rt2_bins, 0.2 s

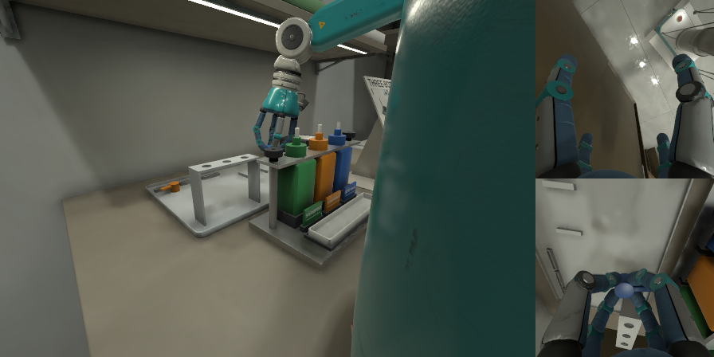R 366 -510 112, 18 12 -98, -58 81 -1, 17, tips 0 -14 122, 13 0 123, 0 16 122, -17 0 123. L 358 397 278, 0 0 -100, 0 -100 0, 126, tips 0 73 123, 73 0 123, 0 -73 123, -73 0 123. Base. Head -60 20. Camera 123 -80 219, 47 -81 -35, -86 -51 0

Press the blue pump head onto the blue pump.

0 101 125 150 123 132 121 250 128 128 128 128 128 128 128 128 128 128 128 128 128 128 128 128 128 128 0 128 128 128 128 128 128 128 128 128 128 128 128 128 128 128 128 128
